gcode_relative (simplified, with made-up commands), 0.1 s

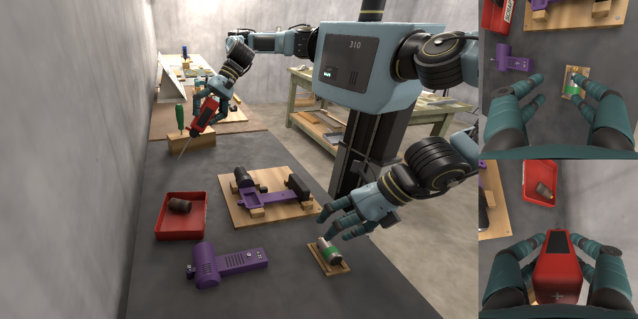R 512 -138 221, 63 14 -76, 77 -24 59, 33, tips 19 -25 130, 19 24 130, -19 24 130, -19 -27 130. L 371 310 102, 36 -40 -85, -92 3 -40, 42, tips 19 29 131, 19 -29 131, -19 -29 131, -19 29 132. Base. Camera 727 577 489, -37 -79 -49, -91 42 1

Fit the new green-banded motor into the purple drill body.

T1 G91 G1 X0.0 Y0.0 Z0.0 A0.0 B0.0 C0.0 S18.4
T2 G91 G1 X-2.7 Y3.5 Z0.2 A0.0 B-0.2 C-0.5 S41.5
